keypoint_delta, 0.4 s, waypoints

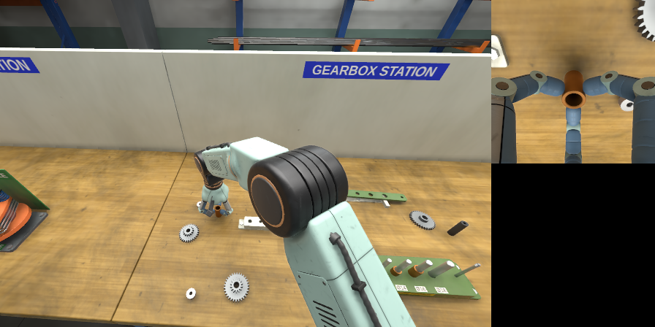R -104 616 425, 0 100 0, -84 0 55, 25, tips 0 -19 133, 18 10 132, -18 11 132. Base. Camera 646, 0 66 75, 100 0 0

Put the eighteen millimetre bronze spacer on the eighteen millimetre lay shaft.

R501496500482500510514500490t500505496i491495494m509494494 B500500500
